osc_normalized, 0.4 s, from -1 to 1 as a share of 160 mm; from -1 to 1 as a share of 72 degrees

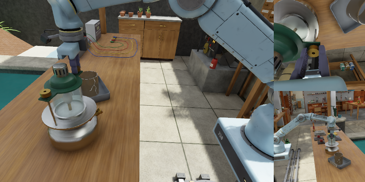R 707 -139 233, 0 -1 -100, 6 -100 1, 25. Base. Camera 504 343 460, -1 -84 -55, -100 -2 5

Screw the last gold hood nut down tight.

[-0.003, 0.005, 0.000, 0.000, -0.001, -0.013, 0.03, 0.000, 0.000, 0.000]
